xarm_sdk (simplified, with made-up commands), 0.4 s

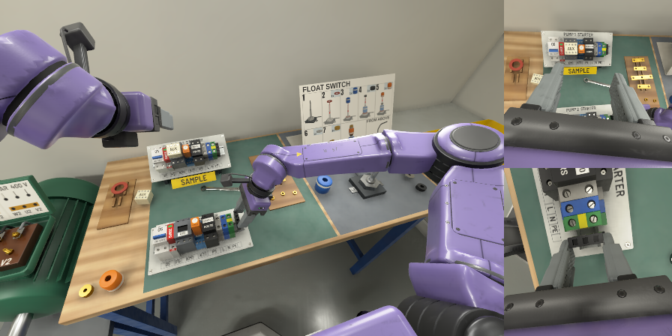R 429 -75 62, 0 40 -92, 100 0 0, 39. L 493 77 369, 75 -16 -64, -20 -98 0, 62. Base. Camera 127 -21 584, 67 -19 -72, -27 -96 0
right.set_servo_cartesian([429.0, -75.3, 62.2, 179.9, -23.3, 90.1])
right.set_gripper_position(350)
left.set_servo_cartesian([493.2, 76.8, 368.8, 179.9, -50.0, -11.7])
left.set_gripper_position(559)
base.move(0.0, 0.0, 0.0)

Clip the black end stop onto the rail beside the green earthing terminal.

right.set_servo_cartesian([429.2, -74.5, 54.8, 179.8, -23.7, 90.0])
right.set_gripper_position(260)
left.set_servo_cartesian([493.4, 75.8, 368.9, 179.9, -49.9, -11.8])
base.move(0.1, 0.0, 0.0)
